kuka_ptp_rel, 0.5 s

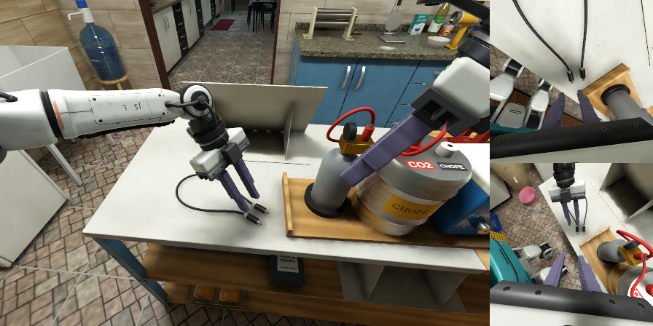R joints 92 65 -58 124 -66 95 24, 357 -195 297, 11 36 -93, 66 -72 -20, 33. L joints 94 14 -105 73 -54 67 96, 459 -43 102, -26 -40 -88, 74 -67 8, 33. Torso joints 334. Base. Head -5 44. Camera 152 -7 526, 72 -6 -70, -9 -100 0

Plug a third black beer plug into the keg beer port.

L: PTP_REL {A1 -4.67, A2 -4.05, A3 0.13, A4 -9.58, A5 2.89, A6 3.25, A7 -2.04}
